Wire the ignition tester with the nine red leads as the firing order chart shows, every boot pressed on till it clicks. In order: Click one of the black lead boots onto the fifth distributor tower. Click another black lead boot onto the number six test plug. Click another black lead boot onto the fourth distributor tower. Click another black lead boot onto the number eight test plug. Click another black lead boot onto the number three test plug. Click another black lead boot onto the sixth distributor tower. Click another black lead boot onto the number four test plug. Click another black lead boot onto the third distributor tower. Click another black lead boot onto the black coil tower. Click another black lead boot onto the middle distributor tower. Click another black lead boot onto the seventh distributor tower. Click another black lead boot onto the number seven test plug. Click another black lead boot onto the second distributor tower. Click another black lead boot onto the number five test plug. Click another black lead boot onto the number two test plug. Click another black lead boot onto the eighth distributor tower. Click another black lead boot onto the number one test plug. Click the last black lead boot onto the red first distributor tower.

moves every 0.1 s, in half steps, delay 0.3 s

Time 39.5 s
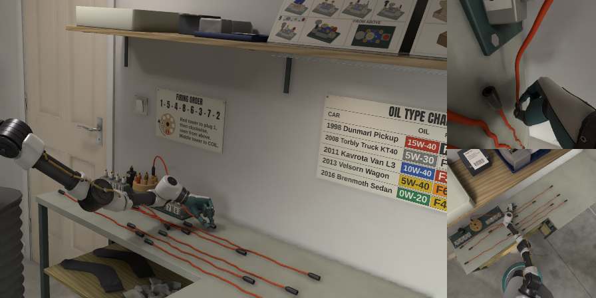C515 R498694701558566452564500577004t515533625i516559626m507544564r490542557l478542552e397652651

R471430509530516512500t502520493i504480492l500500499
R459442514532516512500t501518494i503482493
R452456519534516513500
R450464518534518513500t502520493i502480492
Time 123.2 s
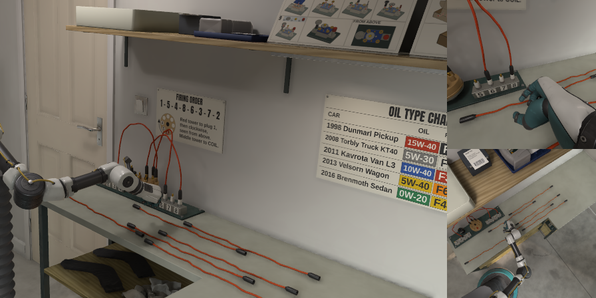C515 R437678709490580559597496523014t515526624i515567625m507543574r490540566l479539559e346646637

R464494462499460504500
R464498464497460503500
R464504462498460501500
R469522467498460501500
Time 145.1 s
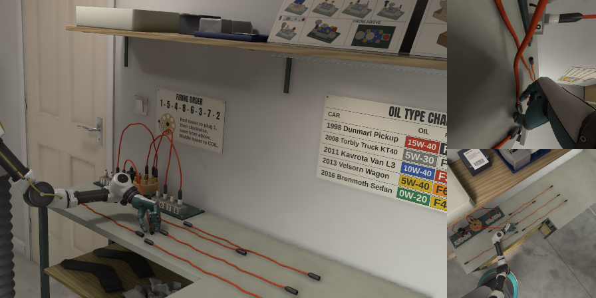C515 R442697689521565427596500528015t515526624i515568625m506543574r490540566l479539560e338666681

Rt500504500i500494500
Rt501504500i501493499
Ri501493499
Rt500504500i501493499
Rt500504500i501495500
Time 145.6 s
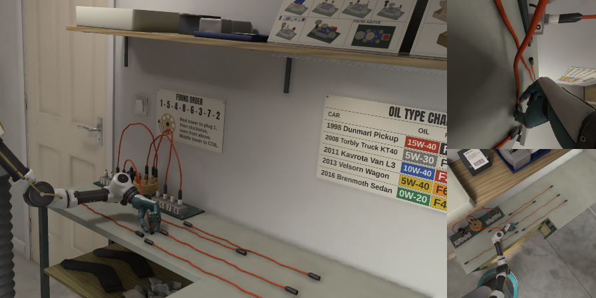C515 R442697689521565427596500528009t515530624i515564626m506543574r490540566l479539560e338666682

Rt500501500i500498500
Rt501506498i501492497m500500499r500500499l500500499
Rt502513496i503486495m500500497r500500497l501500497
Rt502516494i503483493
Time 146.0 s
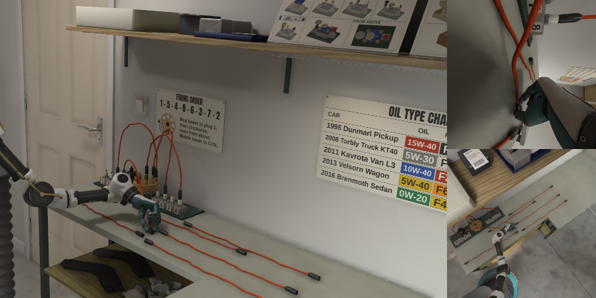C515 R442697689521565427596500528005t515532625i515560626m506543574r490540566l479539560e338666682

R496492499m500500497r500500497l501501497
R496486499t502516495i503482493m500500497r500500497l501500497
R496478499t501514496i502486495m500500497r500500497l500500498
R498478500t501509498i502491497m500500497r500500497l500500498
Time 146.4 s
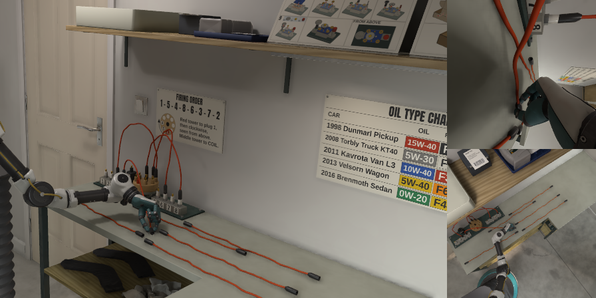C515 R442697689521565427596500528002t515534624i516559625m506544571r490540563l479539557e338666681

R498484500t501507498i501493498m500500497r500500497l500500498
R498490500m500500497l500501498
Rm500500497r500501498
Rl500501499
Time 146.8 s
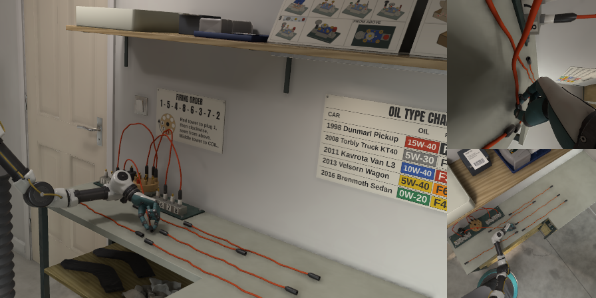C515 R442695688521565427596500528003t515533624i516558625m506544568r490540560l479540554e338666681

hold
R498488501502500500500t501512497i502488496m500501499r499502499l500501499
R498472500504500499500t502516495i503484494
R494448507512502501500i503483494m500501499
R485422519522504502500r500501499
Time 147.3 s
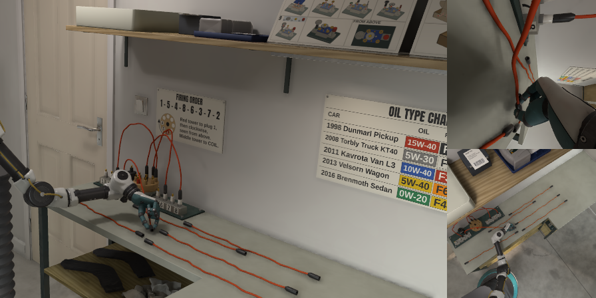C515 R442694688521565427596500528004t515533624i516559625m507544565r490541558l479541552e338666681

R476412537532506502500t501516495m500500499
R466422553536508503500t502518494i503482493
R460442566538508504500t502517494i503483493
R457456570540510504500
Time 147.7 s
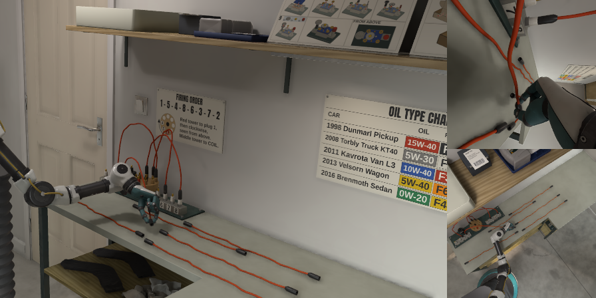C515 R441686690520571432596499527003t515533624i516558625m507545564r490543557l478541551e339665680

R458466568540510504500t502516495
R459472564540508504500
R461474562541508502500
R462474560541508502500
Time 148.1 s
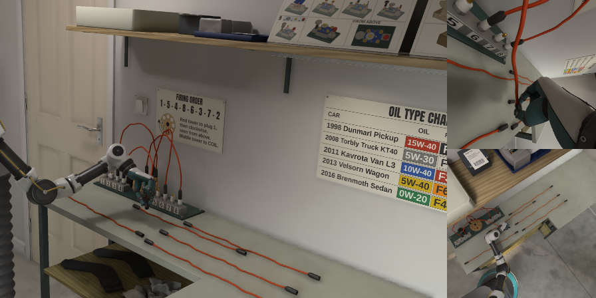C515 R434675703515586452598494520003t515534624i517558626m507545563r490543556l478541551e340664683

R462476558541508502500
R463476557540508504500
R463478557540508504500
R463478557540508504500
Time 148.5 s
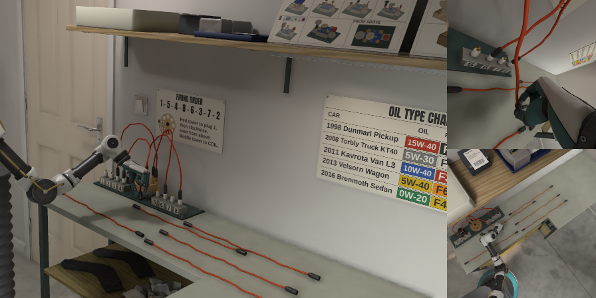C515 R427671716511597477599491513003t515533624i517558625m507545563r490543556l478541551e338665687

R462478558541508502500
R460480558541508502500
R460480560540508504500t503517494i501484494
R459478562540508504500
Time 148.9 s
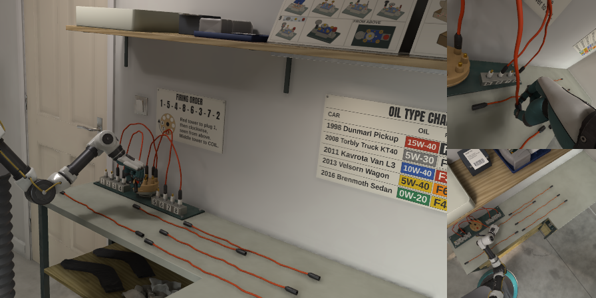C515 R420667728509600504600491505003t515533624i517558625m507545563r490543556l478541551e336666689

R462476569541508502500
R463480573539508502500
R468482583540508504500
R480486594540508504500
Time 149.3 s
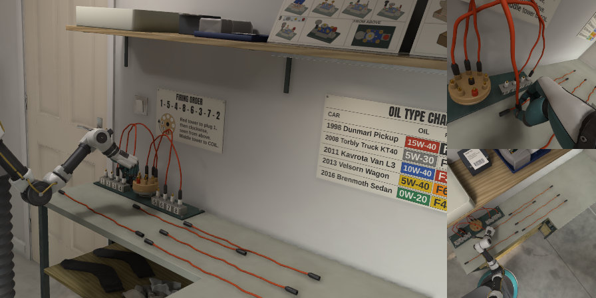C515 R412663741507595531600493497003t516534624i516558625m507545563r490543556l478541551e331669692

R501492599534508503500
R525502603529506501500
R535510596518504501500
R532514587t503519493i504480492
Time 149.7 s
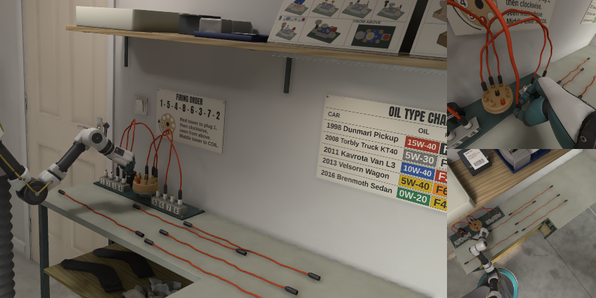C515 R407660758508583555599497490003t516534624i516559626m507545563r490543556l478541551e324670701

R519512569t503523491i505476489
R509510552t503526489i505473487
R504506532t503529487i504470484
R499502518t502522492i504477490m500500499r500500499l500501499
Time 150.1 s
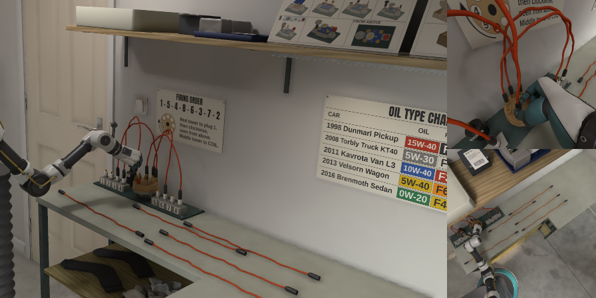C515 R413662778509575565599500487003t516534624i516559626m507545563r490543556l478541551e323665713

R500498508t502515495i503484494
R499498504
Ri501483493
hold
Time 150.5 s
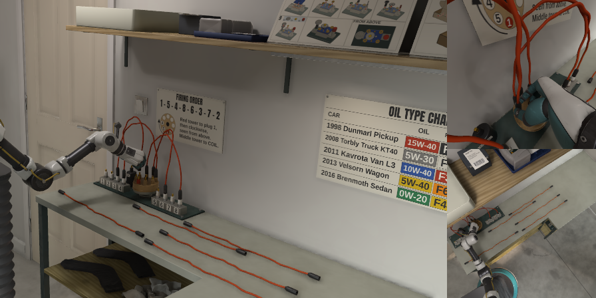C515 R414664786509575565599500487002t516534624i517558626m507545563r490543556l478542551e324661718

hold
hold
hold
R496498499
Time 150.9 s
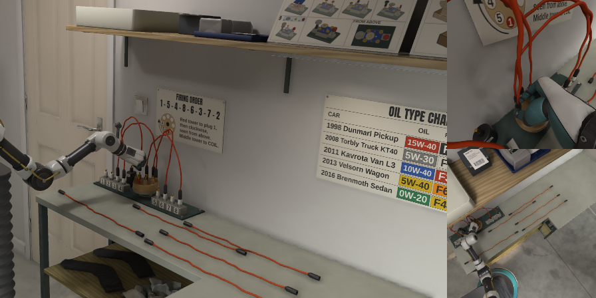C515 R415664787509575565599500486003t516534624i517558626m507545562r490543556l478542550e324661718

hold
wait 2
R498498500492500498500
R498502500486500498500
R496506501486500497500
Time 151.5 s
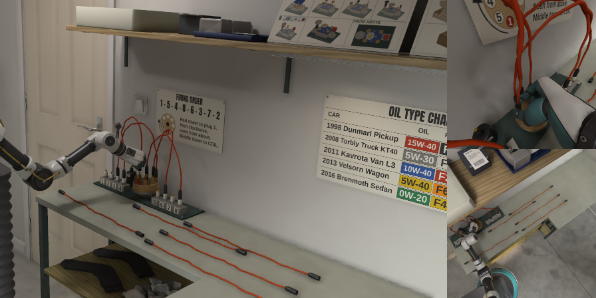C515 R414664786509575565599500486003t516534624i517558626m507545562r490543556l478542550e324661718

R496512501493500496500
R494514500498500493500
R494510500500500494500
R494508500499500496500t502520493i502480492m500500501
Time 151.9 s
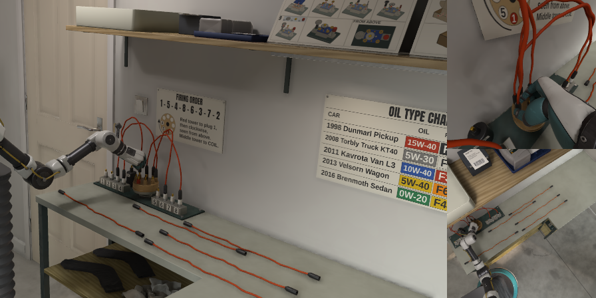C515 R414666786510580560599498487003t516534624i517558626m507545562r490543556l478542550e323660719

Rt503523491i503476489
Rt503526489i504473487
Rt503529487i506471485
Rt504532485i507468483
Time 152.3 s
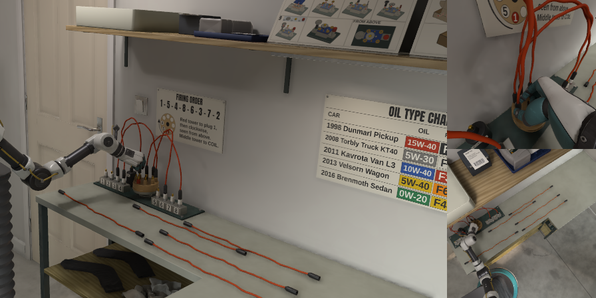C515 R414667786513579560599494487003t517534624i517558625m507545562r490543556l478542550e322662719

Rt503533484i507466481
hold
hold
R494508500499500498500
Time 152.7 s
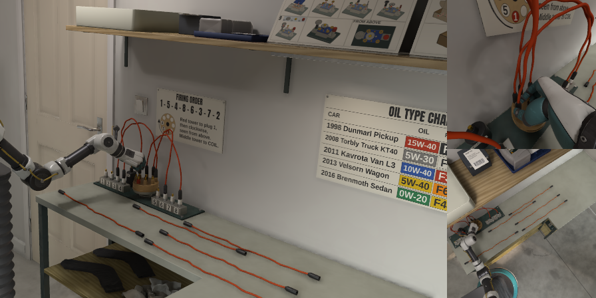C515 R414667786513579559599494486002t517535624i516558625m507545563r490543556l478542550e321662719

R491514502498500493500
R491520502498500491500
R491526502498500491500
R491530502497500495500
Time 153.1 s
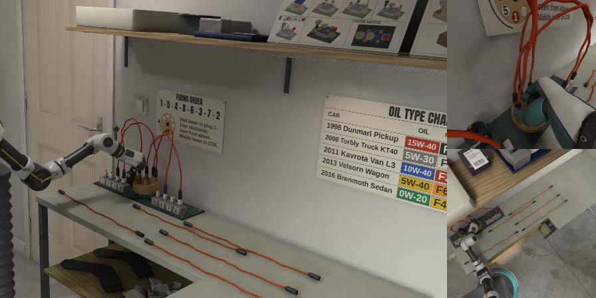C515 R414667786515579559599492486002t517535624i516558625m507545563r490543556l478542550e321662719

R493532502
R493532502498500501500
Rt501531485
R493524502t501532484
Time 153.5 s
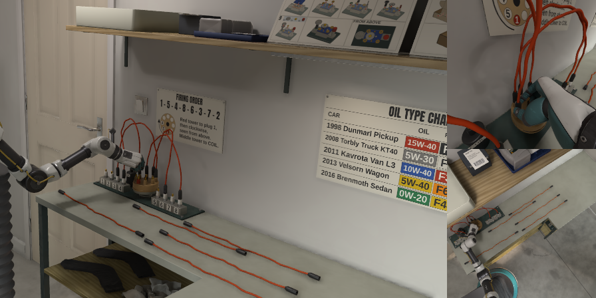C515 R414669786520578559598485486002t518535624i516559625m507545563r490543556l478542550e318664718

hold
hold
hold
R496514501496500507500
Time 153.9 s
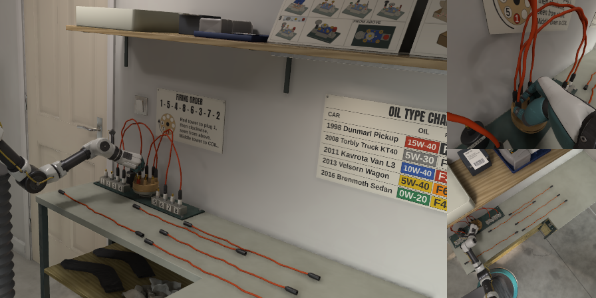C515 R414669786521578560598484486001t519536623i516559626m507545563r490543556l478542550e318664718

R496504501497500512500
R498496500499500512500
R498490500499498510500
R498488500
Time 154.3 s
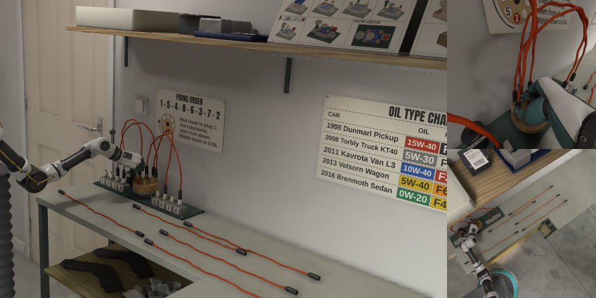C515 R414669786520578559598486486001t519536623i516560626m507545563r490543556l478542550e318664718

Rt502529486i506467483
Rt503531485i507466482
Rt503532484i507465481
hold
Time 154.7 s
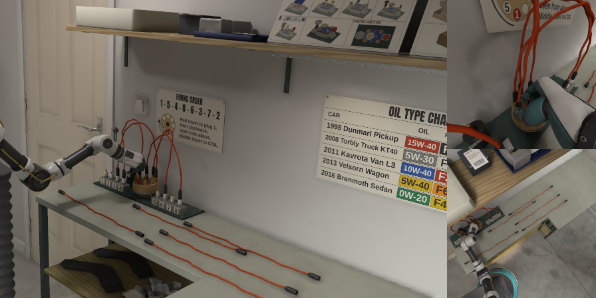C515 R414669786515580559599492487001t517536623i516559626m507545563r490543556l478542550e320662719

R496494499
R498498500
R498500500t501517494i503481493
Rt500501500i500500501
R498500500500502502500t500498500i500502500
Rt500496499i500504499
Rt499494500i499506499m500500502r500499502l500499502
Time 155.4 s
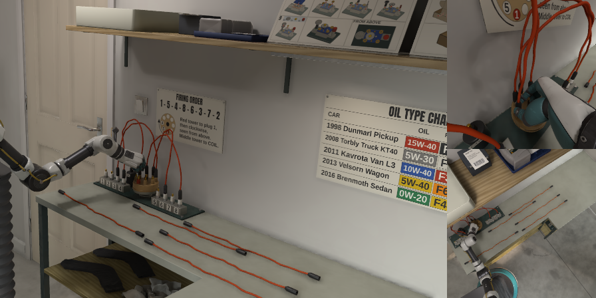C515 R414669786515579559599491487002t517535623i516559626m507545563r490543556l478542550e320662719

Rt498494500m500497504r500498506
R498496500t498496501i499503500m500500505r500499504l500499504
Rt499499501i501500500m500500504r500497504l501498506
R496494499i500499500m500500503r500499505l501499503
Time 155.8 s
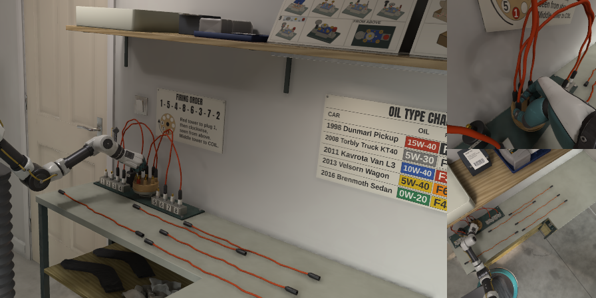C515 R414669786515580559599492486008t517531623i515564625m507545563r490543556l478542551e321662719

R497492495i500499500m499501504l500500502
R495488488m499501504r500501503l500500502
R491482477r500500502
R485474461t499498500i500501500m500500502r500500501
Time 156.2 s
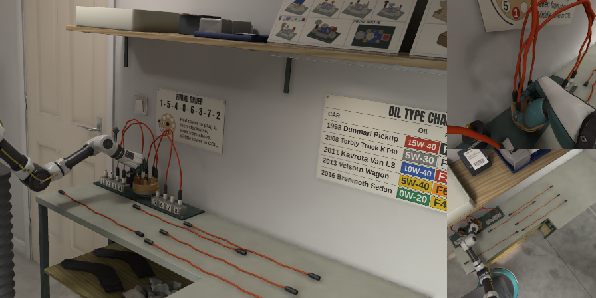C515 R414669786515580559599492486013t516527624i515567626m507544569r490539562l478540557e321662719

R476466440
R466464423500492500500m500500501l501499501
R458470413500482502500m500500501
R462484414500470502500
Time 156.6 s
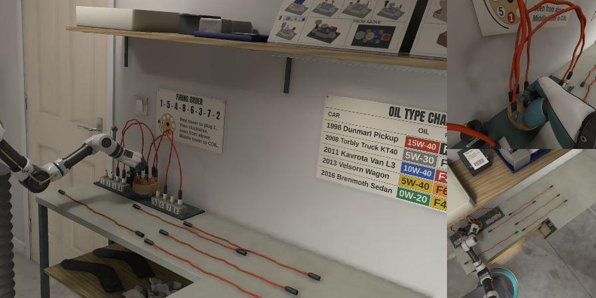C515 R413666782515580559599492486013t515527625i515567626m506544572r490540566l478540558e320664717

R476498424497462503500
R492510434497458503500
R506518444497456503500
R515524448497456503500
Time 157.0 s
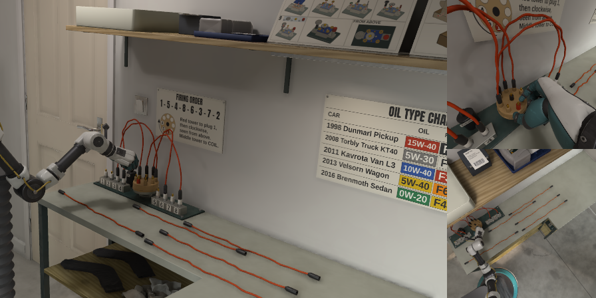C515 R406661766508580560600493496015t515526625i515568626m506544573r490540566l479539559e320670703

R522524454497458503500
R525526457499458504500
R529528460499458504500
R533532461500458502500
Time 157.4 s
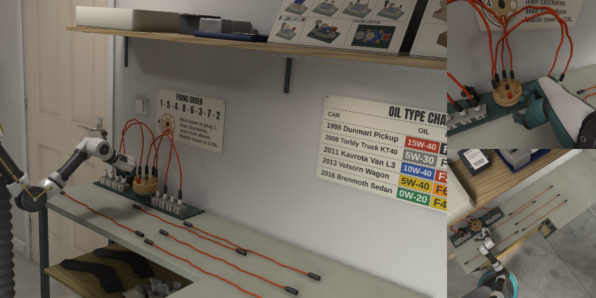C515 R406665754489581558597495525015t515526625i515568626m506544574r490540566l479539559e332670679

R534536463500460502500
R534548472500460502500
R534560482497462503500
R528560495500470502500
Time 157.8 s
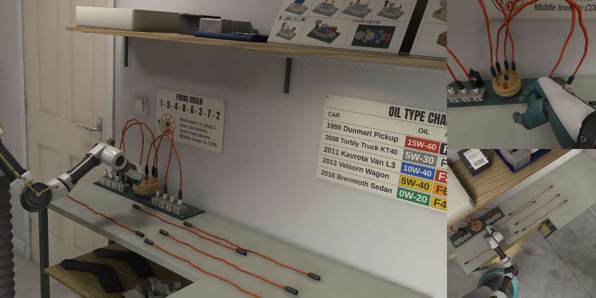C515 R411672746472581551586498552015t515526625i515568626m506544574r490540566l479539559e343661664

R515548506500482500500
R506530508
hold
hold
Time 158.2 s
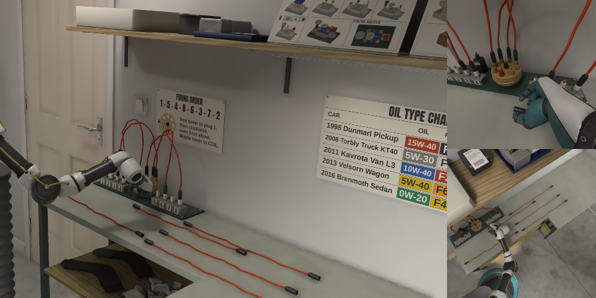C515 R418683741458581541570500571015t515526625i515568626m506544574r490540566l479539559e350655669

hold
R501508504
R504518509
R506528510
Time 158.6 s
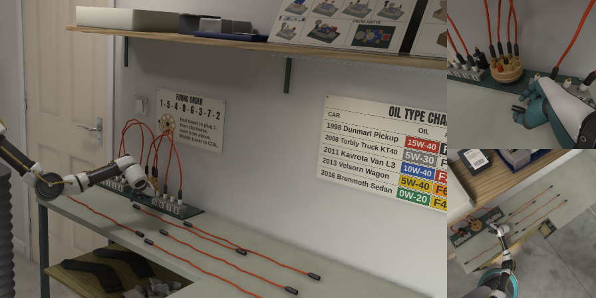C515 R419687742457581540568500573015t515526625i515568626m506544574r490540566l479539559e350655672

R502528507498500500500
R500526502
R498522501
R498516500
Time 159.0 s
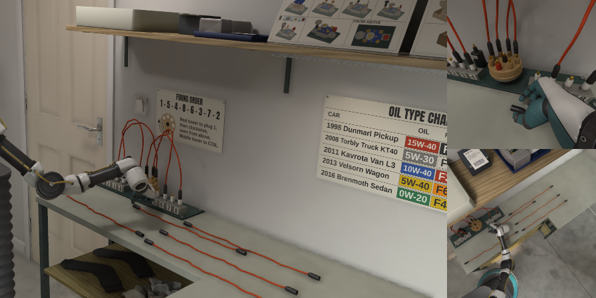C515 R420691743457581540568500573015t515526625i515568626m506544574r490540566l479539559e351654675

R498512500
hold
hold
R496500501t499501500
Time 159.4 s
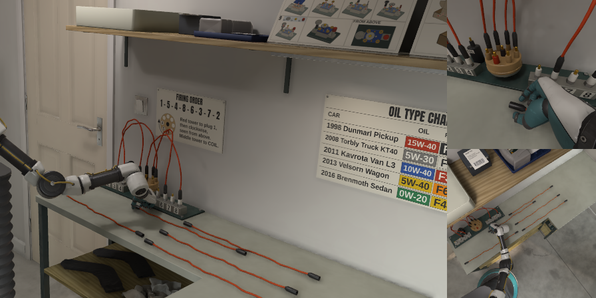C515 R420696744457581539568500573015t515526625i515568626m506544574r490540566l479539559e351654677

Rt499506500i500494500
hold
Rt499507500i500494500
Rt499506500i501493500
Rt499506500i501493500
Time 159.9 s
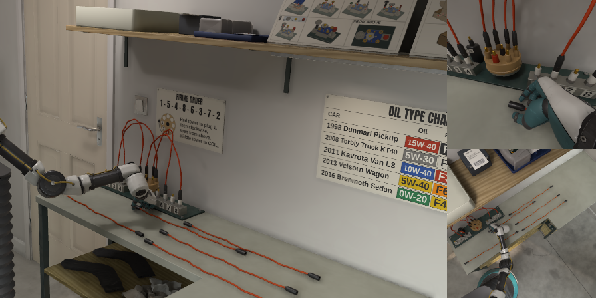C515 R421697744457581539568500573015t516526625i515567626m506544574r490540566l479539559e351654678

Rt499507499i501493499
Rt499506498
Rt500513496i502488496m500499498r500501498l500500498
Rt500519493i503483493m500500497r500500497
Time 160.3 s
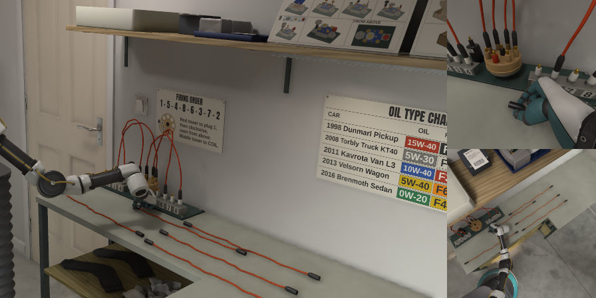C515 R421697744457581540568500573005t516532625i516560626m506544574r490540566l479539559e351654678

Rt500519493i503482492m500500497r500500497l501500497
Rt500520493i503481492m500500497r500500497
R496492499m500500497r500500497l501501498
R496486499m500500497r500500497l500500498
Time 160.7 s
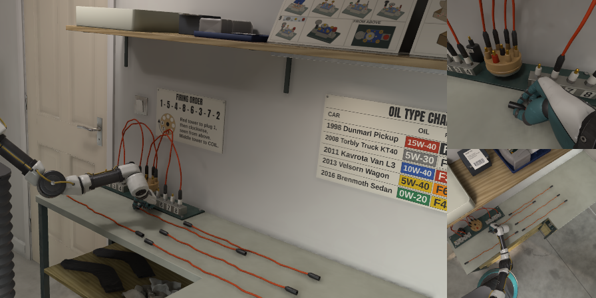C515 R421697744457581540568500573003t517533625i516558626m506544572r490540564l479539558e351654678

R496480499t501517494i501484494m500500497r500500497l500500498
R496478499t502512497i500489497m500500497l500500498
Rt503510497i500490497m500500497r500501497l500501498
Rm500500497
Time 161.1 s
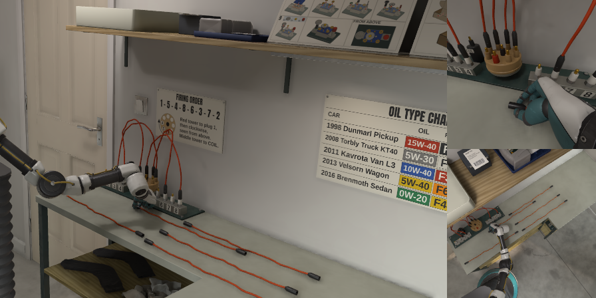C515 R421696744457581539568500573003t515534625i518558626m506544568r490540561l479540555e351654677

Rm500501498l500501499
Rr499501499l500501499
R498494501
hold
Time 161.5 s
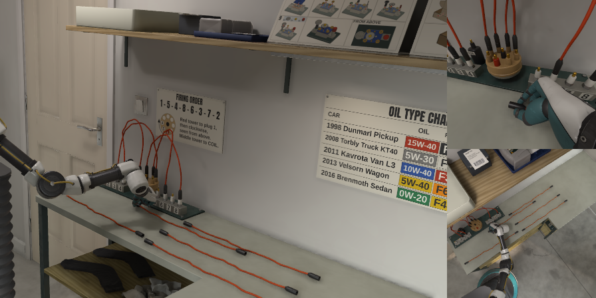C515 R420694744457581539568500573003t516533625i516559626m506544565r490541557l479540552e351654677

hold
R498494501
hold
hold
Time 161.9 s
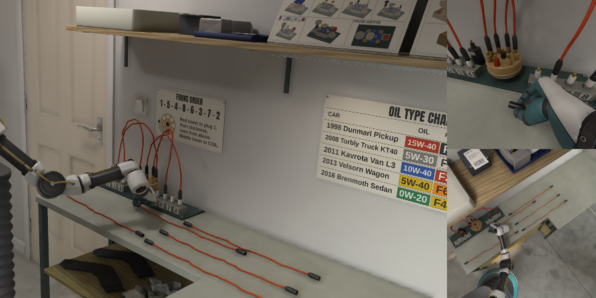C515 R421694744457581539568500573004t516533625i516559626m506545564r490542557l478541552e351654677

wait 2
R496486501497500497500t500512497i502488496r500501500
R496472501494500492500t501517495i503482494
R493458502487500486500t501519494i503481493
R494452500482500481500r500501499
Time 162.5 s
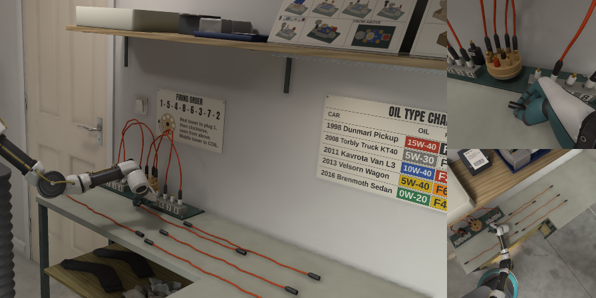C515 R421694744457581539568500573004t516533625i516559626m506545564r490542557l478541552e351654677

R492450500477498476500t502521492i504479491
R490452498476498473500t503524491i505476489m500500499
R487454495476500473500t503528489i505473487
R485460492476500473500t504531487i506470485
